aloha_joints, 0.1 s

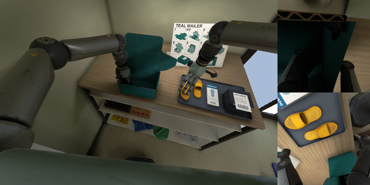R joints 106 34 -122 82 -64 17 -13, 619 -250 946, 3 6 -100, -88 48 0, 126, tips 0 -97 130, 23 96 133, 0 96 132, -23 96 133. L joints 86 19 -106 63 -71 1 37, 650 161 857, 7 2 -100, 16 99 3, 4, tips 0 13 144, 23 -9 144, 0 -8 144, -23 -7 144. Torso joints 765. Base. Head 6 54. Camera 128 7 1482, 57 6 -82, 10 -99 0
[1.506, 0.328, -1.854, 1.104, -1.231, 0.010, 0.641, 0.03, 0.000, 0.013, 0.144, 0.023, -0.009, 0.144, 0.000, -0.008, 0.144, -0.023, -0.007, 0.144, 1.844, 0.586, -2.134, 1.428, -1.124, 0.290, -0.219, 1.00, 0.000, -0.097, 0.130, 0.023, 0.096, 0.133, 0.000, 0.096, 0.132, -0.023, 0.096, 0.133, 0.765, 0.000, 0.000, 0.000, 0.100, 0.951]

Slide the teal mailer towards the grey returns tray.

[1.486, 0.253, -1.830, 1.054, -1.242, -0.001, 0.717, 0.00, 0.000, -0.004, 0.137, 0.023, -0.001, 0.141, 0.000, 0.001, 0.140, -0.023, 0.000, 0.140, 1.827, 0.498, -2.199, 1.303, -1.124, 0.370, -0.456, 1.00, 0.000, -0.098, 0.129, 0.023, 0.097, 0.133, 0.000, 0.096, 0.133, -0.023, 0.097, 0.133, 0.765, 0.000, 0.000, 0.000, 0.098, 0.950]
